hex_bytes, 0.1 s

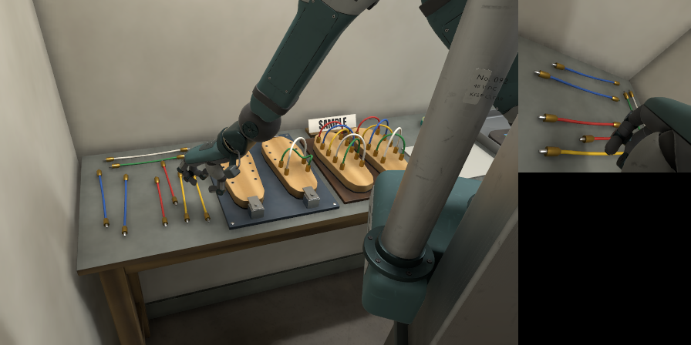R -91 554 646, -2 100 4, -90 -3 44, 18, tips 17 23 106, 17 68 107, 6 44 73. Base. Camera 612, 4 61 79, 100 -6 0

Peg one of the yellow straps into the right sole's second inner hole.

8768468547FA8017D6D058008008007F481D810800800800800800800
